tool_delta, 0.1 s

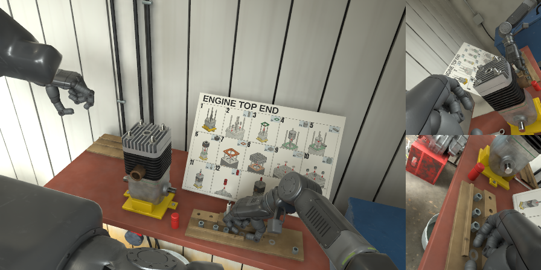R 135 629 536, 0 100 0, -87 0 50, 10, tips 17 29 106, 18 64 108, 7 44 74, -10 40 66, -21 39 60. L -295 371 695, 38 93 0, -93 38 -2, 17, tips 17 -24 106, 17 -69 108, 6 -43 74, -10 -41 66, -22 -39 60. Base. Camera 633, 3 52 85, 100 -5 0

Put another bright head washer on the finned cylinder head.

R500501501500500500501t500499500i499500501m500500500r500499500l500500500 L500500500500500500501t500500500i500500500m500500500r500500500l500500500 B500500500
